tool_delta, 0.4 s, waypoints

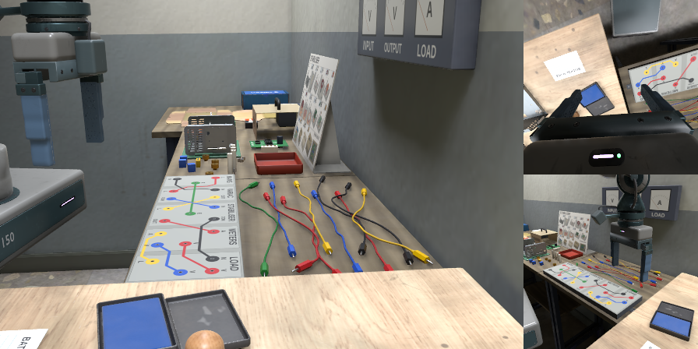R -219 119 585, 0 100 0, 14 0 99, 110. Base. Camera 354, 0 26 96, 100 1 0

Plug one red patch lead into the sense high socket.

R491507508500504496460 B500500500
